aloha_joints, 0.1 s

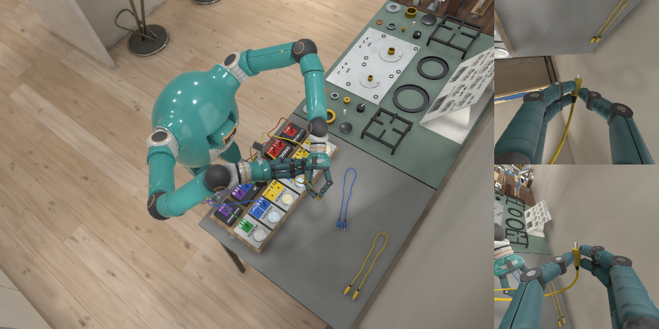R joints 116 67 -46 76 111 -52 41, 624 -111 549, 61 77 -19, 67 -37 64, 6, tips 0 -12 145, 12 11 146, -12 11 146. L joints 132 52 -113 89 -35 10 41, 645 -39 233, 49 -72 -48, 87 37 33, 3, tips 0 11 145, 12 -8 146, -12 -10 147. Torso joints 442. Base. Camera 916 -516 1475, -39 30 -87, 77 62 -13
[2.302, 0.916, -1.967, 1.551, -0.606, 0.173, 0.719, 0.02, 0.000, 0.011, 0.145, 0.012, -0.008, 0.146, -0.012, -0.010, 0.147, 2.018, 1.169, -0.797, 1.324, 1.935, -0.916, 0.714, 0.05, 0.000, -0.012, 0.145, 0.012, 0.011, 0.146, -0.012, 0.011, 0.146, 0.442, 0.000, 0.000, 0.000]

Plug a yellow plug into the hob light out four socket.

[2.347, 1.007, -1.899, 1.560, -0.666, 0.248, 0.607, 0.00, 0.000, -0.005, 0.137, 0.012, 0.002, 0.141, -0.012, 0.005, 0.140, 1.887, 1.229, -0.769, 1.472, 1.930, -0.898, 0.344, 0.00, 0.000, 0.005, 0.137, 0.012, -0.003, 0.140, -0.012, -0.001, 0.141, 0.442, 0.000, 0.000, 0.000]
